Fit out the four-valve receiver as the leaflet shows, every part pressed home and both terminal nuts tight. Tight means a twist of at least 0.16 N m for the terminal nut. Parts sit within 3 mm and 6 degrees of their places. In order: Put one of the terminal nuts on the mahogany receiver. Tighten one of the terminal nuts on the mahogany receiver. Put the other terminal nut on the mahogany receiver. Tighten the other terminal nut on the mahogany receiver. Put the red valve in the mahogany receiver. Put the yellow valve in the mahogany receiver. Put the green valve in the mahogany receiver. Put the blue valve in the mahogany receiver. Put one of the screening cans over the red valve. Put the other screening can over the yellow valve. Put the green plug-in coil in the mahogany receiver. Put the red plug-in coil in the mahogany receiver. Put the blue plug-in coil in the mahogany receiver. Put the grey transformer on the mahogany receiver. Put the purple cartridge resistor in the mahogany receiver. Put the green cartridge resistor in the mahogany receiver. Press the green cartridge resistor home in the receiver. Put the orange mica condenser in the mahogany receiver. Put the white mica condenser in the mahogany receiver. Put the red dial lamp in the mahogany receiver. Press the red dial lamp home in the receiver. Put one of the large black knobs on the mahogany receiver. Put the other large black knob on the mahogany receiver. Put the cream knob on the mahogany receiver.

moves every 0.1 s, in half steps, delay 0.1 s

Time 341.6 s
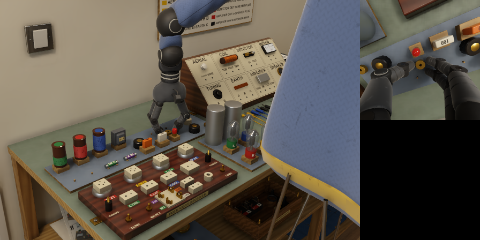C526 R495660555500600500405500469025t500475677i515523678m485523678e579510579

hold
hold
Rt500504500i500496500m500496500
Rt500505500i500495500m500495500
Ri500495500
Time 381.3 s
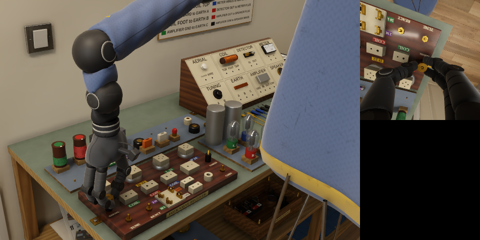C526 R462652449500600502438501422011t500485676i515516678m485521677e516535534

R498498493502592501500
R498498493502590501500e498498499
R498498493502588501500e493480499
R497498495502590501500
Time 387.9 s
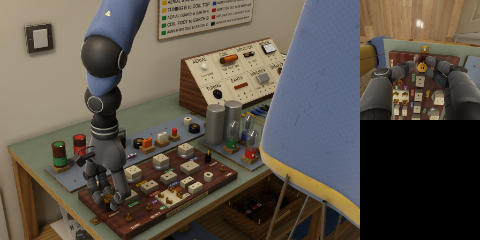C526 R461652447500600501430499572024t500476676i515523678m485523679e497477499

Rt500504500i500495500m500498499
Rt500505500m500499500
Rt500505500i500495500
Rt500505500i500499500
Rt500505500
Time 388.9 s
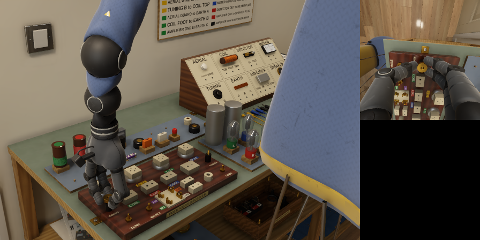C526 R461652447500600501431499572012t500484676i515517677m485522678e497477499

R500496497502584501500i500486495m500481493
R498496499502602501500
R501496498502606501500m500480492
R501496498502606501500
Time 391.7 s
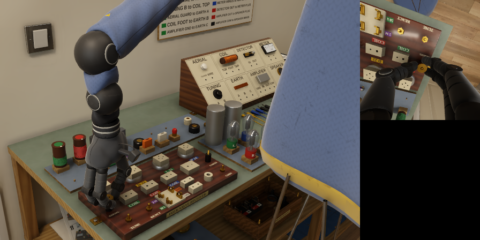C526 R462652449500600502442502418009t500485676i515513677m485521678e512523531

R497496497499542502500
R497496497502542501500e497492497
R495496496502538501500i500492496e488470490
R495496496502528501500
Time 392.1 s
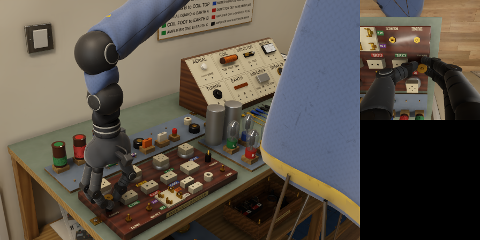C526 R462652449500600501420501440008t500485676i515511677m485521678e513525532

R496494499500518500500
R496494499500516500500i500494498m500480492
R496496499500516500500e500500500
R496496499502516501500
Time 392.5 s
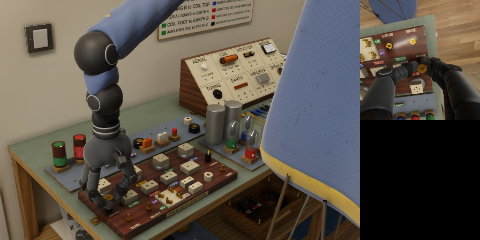C526 R462652448501600501412501453008t500485676i515511676m485521678e512524531

R496494499502516501500
R500498497500494500500
hold
hold
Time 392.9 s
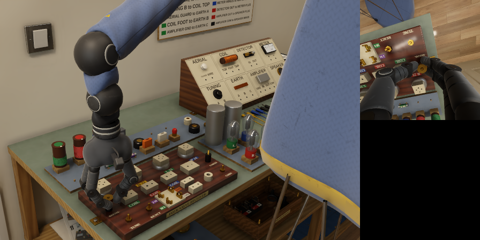C526 R462652448501600502410501457008t500485675i515510677m485521678e512524531

R500498497
hold
R500498497500504500500t500518492i500497499m500481493
R500498497500506500500t500514494i500501500m500484494
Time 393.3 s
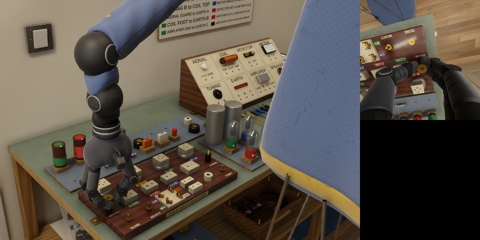C526 R462652448500600501411501455008t500485675i515510677m485521678e512524531

R500498497500508500500
R500498497500510500500t500516493i500498499m500482493
R500498497500510500500t500518491i500496498m500480492
R500498497500510500500t500520491i500494498m500479492
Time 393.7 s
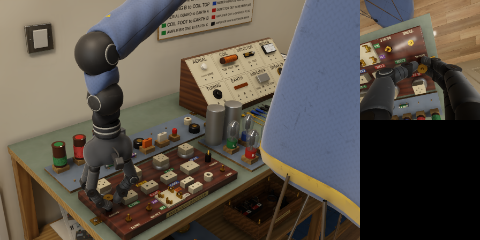C526 R462652448500600501408501461008t500485675i515511677m485522678e513524531

R500498497501510498500t500520490i500495498
hold
R500498497500504500500m500478491
R500498497500504500500
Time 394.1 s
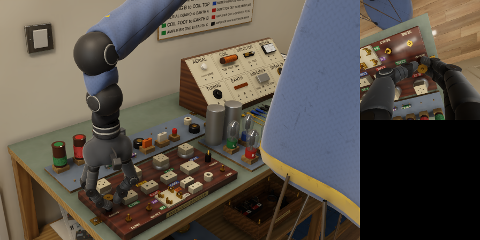C526 R462652448501600501406501465008t500485675i515510676m485522678e512525531

R500498497500506500500
R500498497500500500500
hold
hold
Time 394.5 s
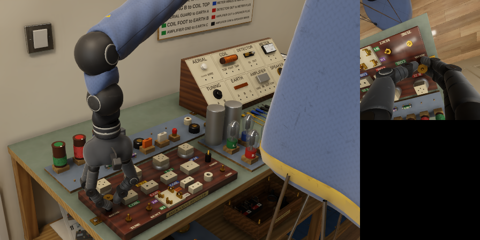C526 R462652448501600501406501465007t500486675i515510676m485522678e513525532

hold
Ri500497499
Rt500515493i500498499m500483494
Rt500505498i500499500m500494498
Rt500499500i500501500m500501500
Rt500498500i500502500m500502500
Rt500497500i500504500m500503500
Rt500497500i500505500m500503500
hold
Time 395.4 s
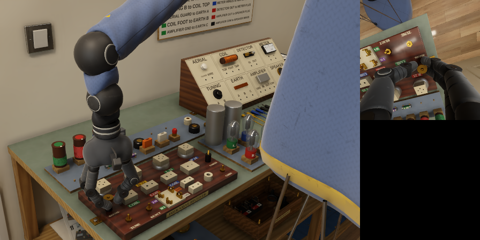C526 R462652448501600501406501466013t500482676i515511676m485525678e513525532

Ri500504501
Ri500502500m500498499
Rm500496500
R501498498m500496500
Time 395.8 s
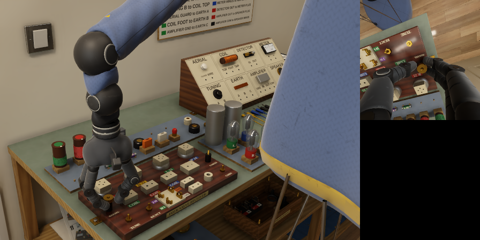C526 R462652448501600501406501466018t500480676i515516677m485526678e513525532

hold
Ri500499500m500498500
R501494498t500497500i500503501
R503474500t500496500i500506501
R508454506500498500500i500508501e501450508
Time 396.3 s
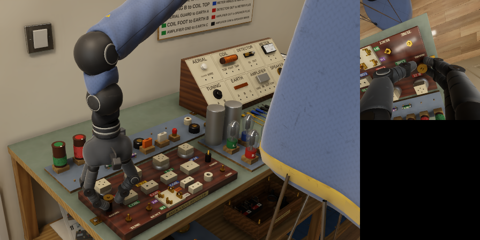C526 R462652448501600501406501466018t500480676i515517677m485524679e513525532

R522448536500490500500t500498501i500504501m500498499e518434531
R539454569500484500500m500499499e546446560
R552466596500478500500t500499500e573460584
R558474609500472500500t500499500m500501500e583462588
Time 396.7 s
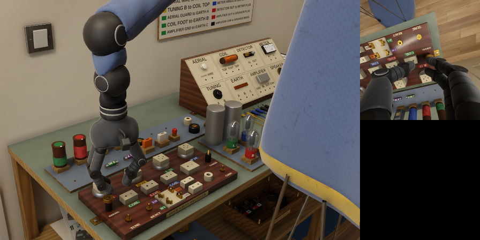C526 R467642456500600501408501460024t500476677i515524678m485522678e518514539

R561478614498466499500
R558474614498464499500e596454581
R561480608500462497500
R559476610501462498500
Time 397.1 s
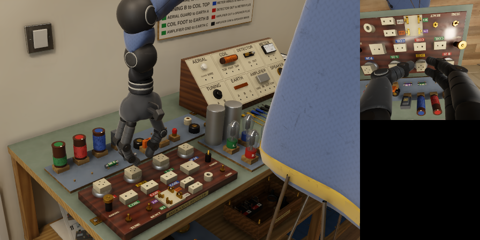C526 R480638480500600500421500439025t500475676i515524678m485523678e537505557

R559476610500460500500e608464564
R559474613500458500500e612458560
R559476610500458500500e609462550
R560478608501458498500e609466545
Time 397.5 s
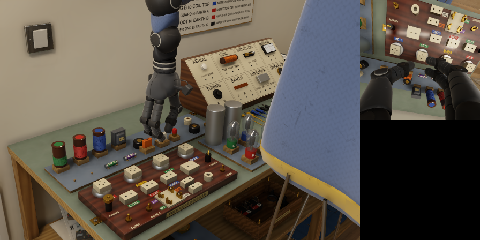C526 R493633505499600501443500418025t500475676i515524678m485523678e561496571

R559476610501458498500e611468539
R559474610500460500500e612470531
R559476610500462500500e613472527
R561476611501462498500e605478521
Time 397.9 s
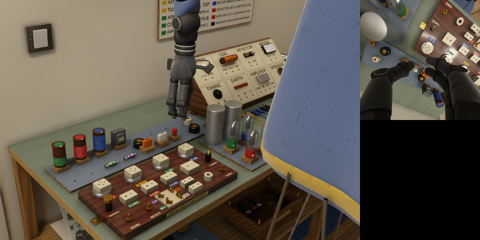C526 R506628529499600500471500404025t500475676i515524678m485523678e585488580

R559478610501464498500e604480517
R558488609501466498500e596488513
R553520599501470498500e575508511
R544554587500476500500e552530510
